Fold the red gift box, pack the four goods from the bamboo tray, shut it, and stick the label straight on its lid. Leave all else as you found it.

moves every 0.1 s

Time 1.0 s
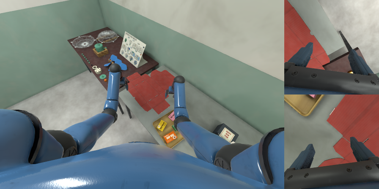C558 R566688365500600500400500507094e557636286 L452667373500600500400500507094e447634297

R500501500 L500501500
R500498500 L500498500
R500491500e500491500 L500491500e500491500
R500483500e500482500 L500483500e500482500
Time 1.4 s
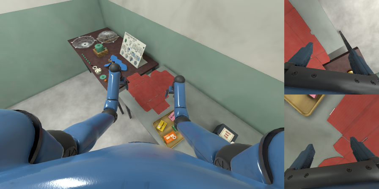C558 R566687365500600500400500507094e557636286 L452666373500600500400500507094e447634297

R500477499e500478500 L500478499e500478500
R500476499e500479500 L500477499e500478501
R500479499e500479500 L500478499e500479501
R500485500e500480500 L500484500e500480499
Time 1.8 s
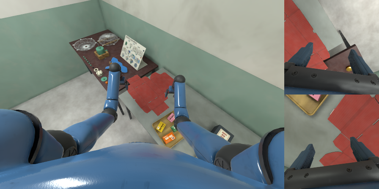C558 R566687365500600500400500507094e557637286 L452666373500600500400500507094e447635298

R500493500e500486500 L500493500e500487498
hold
hold
hold
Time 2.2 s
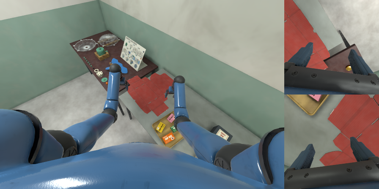C558 R566688365500600500400500507094e557636286 L452667373500600500400500507094e447634297

hold
hold
B502502498
B505506494
B509511489
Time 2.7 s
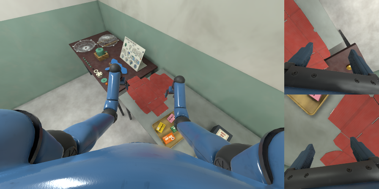C558 R566688366500600500400500507094e557636287 L451667374500600500400500507094e447634298

B514515484
B519519479
B522524475
B525527471
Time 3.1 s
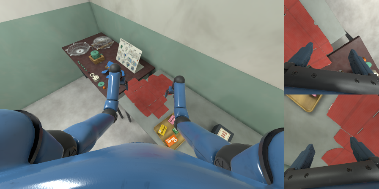C558 R566688365500600500400500507094e557636286 L452667373500600500400500507094e447634298

B528530467
B530532465
B532534463
B533535462
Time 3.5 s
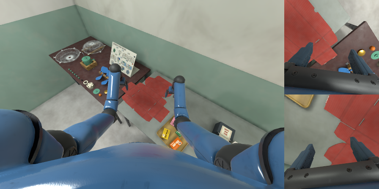C558 R566688365500600500400500507094e558636285 L452667373500600500400500507094e448634295

B534536461
B534535461
B534535461
B532534463
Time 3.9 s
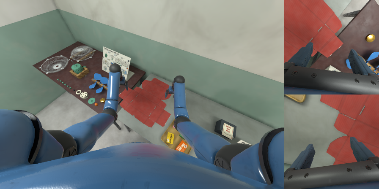C558 R566688365500600500400500507094e558636285 L452667373500600500400500507094e448634295

B530532465
B528530467
B525527471
B521523475
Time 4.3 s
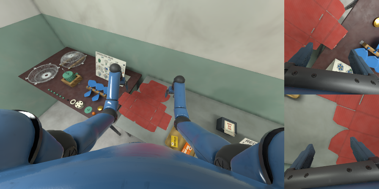C558 R566688365500600500400500507094e558636286 L452667373500600500400500507094e448634297

B518519479
B514515483
B510511489
B505506494
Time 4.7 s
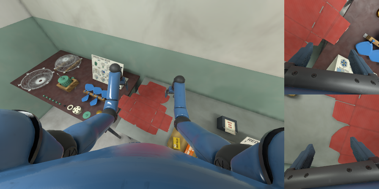C558 R566688365500600500400500507094e558636285 L452667373500600500400500507094e448634296

hold
hold
hold
hold
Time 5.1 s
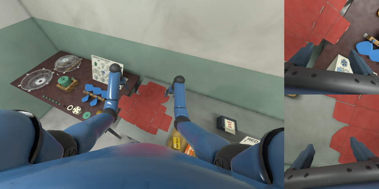C558 R566688365500600500400500507094e557636286 L452667373500600500400500507094e447634298

hold
hold
R491505496500494500460 L506509498500509499460
R483510491501489501460 L513517494501520499460
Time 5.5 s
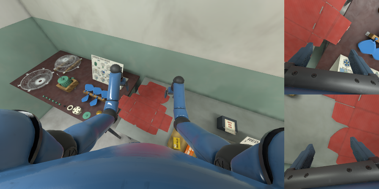C558 R564689364500600500400500501094e557637285 L454670372501600500401501517094e448634296

R478513489502485501460 L518522491501527499460
R475514487502482501500 L520524491501530498460
R473515487501481501500 L521527491501531498460
R473515488501482501460 L520527492501531498460
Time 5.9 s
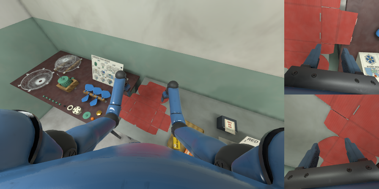C558 R552695359498600502403499474060e553640279 L462680369503600501419502559052e450637292

R472516488502482501460 L520527491501532498460
R472516487502482501460 L520526491501532498460
R473515487501482501460 L521527490501532498470
R473515487501481501460 L521526491502532498500
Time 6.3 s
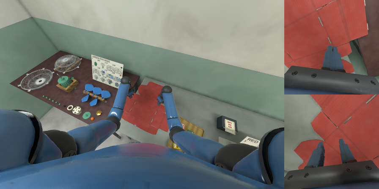C558 R540701353496600504414499448033e550643272 L471692365506600499457503590000e452639287

R473515487502481501460 L521526491502531498500
R473515486502482501500 L521527490501531498500
R473515487501482501500 L521527490501532498500
R473515487501482501500 L520526491501532498500
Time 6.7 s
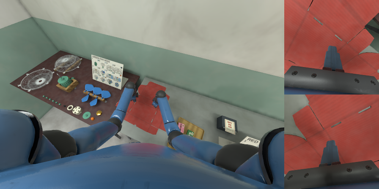C558 R528708348494600504432499426000e547645267 L481703361508600497504502600000e454640285

R474515488502482501500 L519525492501530498500
R476514488501483501500 L518523492501528498500
R480511490501487501500 L515519493501523499500
R485508493501490501500 L511515495501517499500
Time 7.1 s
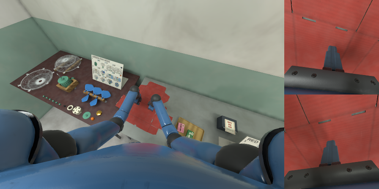C558 R519712343492600505449500414000e545645264 L487712358509599495539501592000e457639286

R492505496 L506508497501509499500
hold
R500501500500500501500 L500501500500500500500
hold
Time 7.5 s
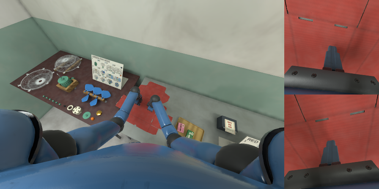C558 R517714342491599505454500411000e545646264 L489714357509599495546500589000e458639286

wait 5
R500502500
hold
hold
hold
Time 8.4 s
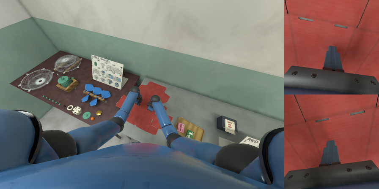C558 R517714342491599505454500411000e545646264 L489714357509599495546500589000e458639286

R500511499 L500512499
R500521498 L500522498
R500521499 L500521498
R500515500 L500515500
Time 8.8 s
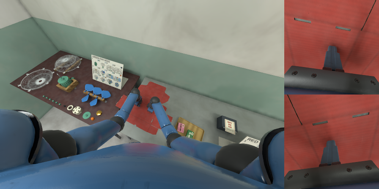C558 R517720342491599505454500411000e545645264 L489720357509599495546500589000e458639287

R500509500 L500510500
R500506499 L500506500
hold
R500505500500499500500 L499506499
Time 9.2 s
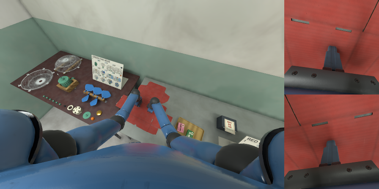C558 R517722343491599505454501411000e545645266 L489722358509599496546500589000e459638290

R502505501499495500500 L499506496499495500500
R504505504499489500500 L498506492499489500500
R507505508500480500500 L498506484499481500500
R508505510501474500500 L498506478499474500500
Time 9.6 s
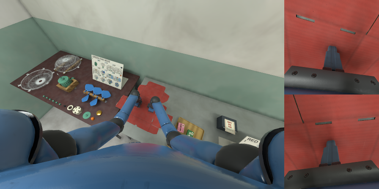C558 R519722344490599503470500405000e545644268 L489722355510599498531499595000e457641284

R507505509500478500500 L499506480498477500500
R504505507500485500500 L500506485498485500500
R502505504501492500500 L500505492498492500500
R500503502 L500503496
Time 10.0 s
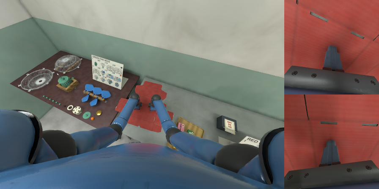C558 R520722347490599500493500400000e545643272 L488722350510599500508499600000e455644277

R500497501 L500497498
R504490502500500500500 L501489498499500499540
R522487511500500498500 L505482497500500499540
R541488520500500495500 L511480493500500499540
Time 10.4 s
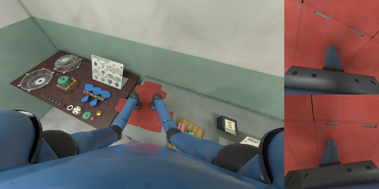C558 R525718348491600501494500400000e546643271 L489717348511599499506500600000e455644275

R552489525499500494500 L521487490500500498540
R556492526499500493500 L528496488500500497540
R556498525 L529500488499500497540
R553502521500500498500 L528500488499500497540
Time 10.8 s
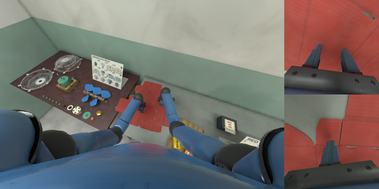C558 R545715358499600500494500400000e551639282 L498713344514599499506500600051e456645272

R543505515 L523500489500500497536
R531506510 L516501491500500498500
R516504505 L508501495
R505501501
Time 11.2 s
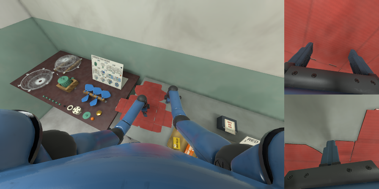C558 R562716364500600500494500400000e556635288 L507713339517599499506500600094e458645271

L500501500
R499501500
hold
R500501500
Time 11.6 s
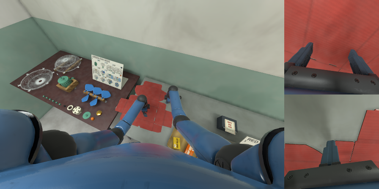C558 R562716364500600500494500400000e556635288 L508713339517599499506500600094e458645271

hold
L500502500
hold
L500501500
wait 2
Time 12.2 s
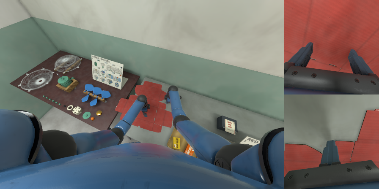C558 R562716364500600500494500400000e556635288 L508713339517599499506500600094e458645271

R487502493500508500500 L484504506500508500500
R474504486500515500500 L468508512500515500500
R471510485500516500500 L464514513500516499500
R476514488500513500500 L469519512500514500500
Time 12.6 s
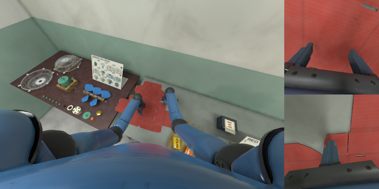C558 R554718360500600500476500403000e553638283 L497717343517598496524500597094e455644274

R487514493500508500500 L482517507501508500500
R496513497 L495512502
R501510500 L501508500
R501507500 L501505500
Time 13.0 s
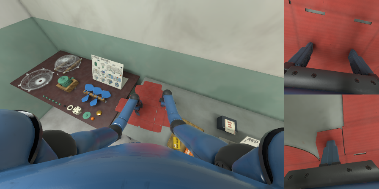C558 R550722358500600500470500405000e552639283 L492722346517598495531500595094e455644276

hold
hold
R500507502500498500500 L501505499500497500500
R500507505500495500500 L502505497500495500500
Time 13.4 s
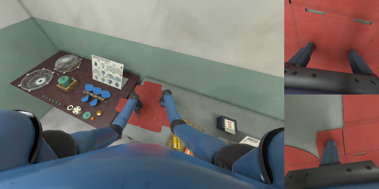C558 R551722359500600500470500404000e552638283 L492722346517598495529500596094e456644277

R498507510500492500500 L503505494500493500500
R496507514500490500500 L503505493500490500500
R494507516500489500500 L503505492500488499500
R493507515500489500500 L503505492500488499500
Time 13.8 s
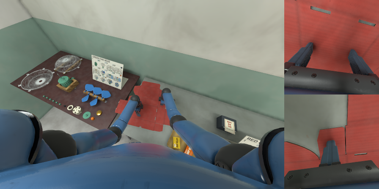C557 R549722363500600500482500402000e551635290 L493722344517599497519500598094e454645274

R493507513500490500500 L502505493500490499500
R495507509500493500500 L502505495500493499500
R497507506501496500500 L502505497500496500500
L501504499
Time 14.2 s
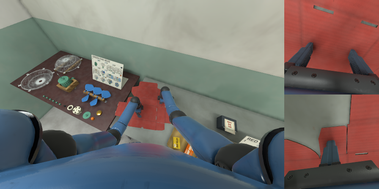C558 R547722367500600500494500400000e550632295 L494722341517598499507500600094e454646270

R499505502 L501502500
R499502502500500500500 L500499500
R499496501 L500494501
R503490500 L503489501
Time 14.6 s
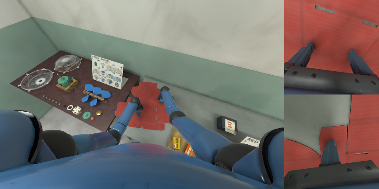C558 R547721366500600500495500400000e550632292 L493720340517599499506500600094e453646268

R519489497 L518489499
R535492494 L532493497
R536495494 L533496498
R528497496 L526498499
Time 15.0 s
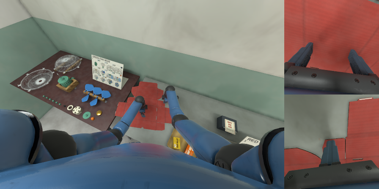C558 R558717365500600500495500400000e555635289 L504717339517599499506500600094e457645271

R515499499 L514500500
hold
hold
L499500500
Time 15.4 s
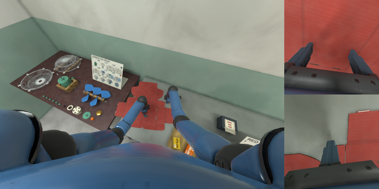C558 R562717364500600500495500400000e556635288 L508716339517599499506500600094e458645271

hold
hold
R501502500
hold
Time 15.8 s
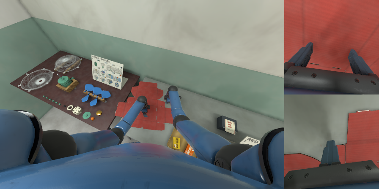C558 R562717364500600500495500400000e556635288 L508716339517598499506500600094e458645272

R500501500 L500501500
hold
hold
hold
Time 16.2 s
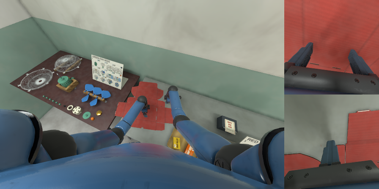C558 R562717364500600500495500400000e556635288 L508716339517598499506500600094e458645271

R503505492500504500500 L499505502500504500500
R505509486500508500500 L498510503500508500500
R503512489500506500500 L498512502
R500513497 L499513500
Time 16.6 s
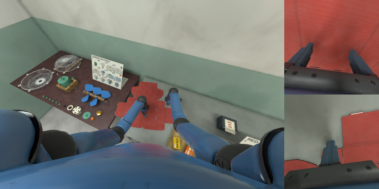C558 R563719361500600500487500401000e556637284 L507719340517598498513500599094e459644273

R498512500 L499512500
R497509501 L500510501
R495505501 L500509500
R492502502 L500511500
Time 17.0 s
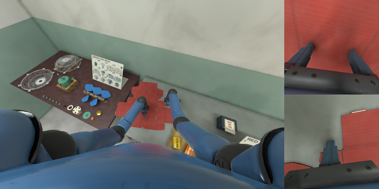C558 R562723361500600500487500401000e556636287 L507722341517598498513500599094e460644275

R494500502
R498498502
R501501502 L500511500500501499500
R503504501
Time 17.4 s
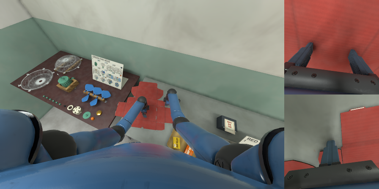C558 R561722361501600500487501401000e555637287 L507722341517599498513500599094e459644276

R503505501
R501505502
R498504503
R495503503
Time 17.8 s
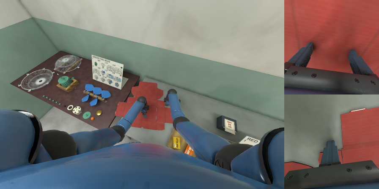C557 R562723361500600500487500401000e556636287 L507722341517598498513500599094e460644276

R495501502
R497499502
R497498502
R497497502
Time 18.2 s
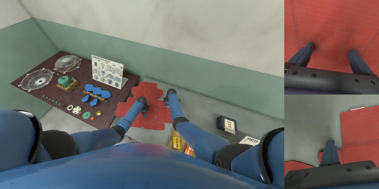C558 R561722361501600500487501401000e555637287 L507722341517599498513500599094e459644276

R497497502
R497498502
R497500502
hold
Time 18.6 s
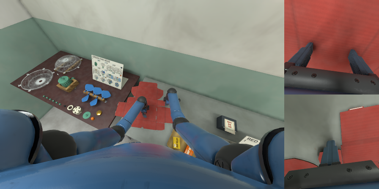C558 R561720361501600500487501401000e555637286 L507722341517599498513500599094e459644276

hold
R497499502500500504500
R496495502500500507500
R494493503501500509500
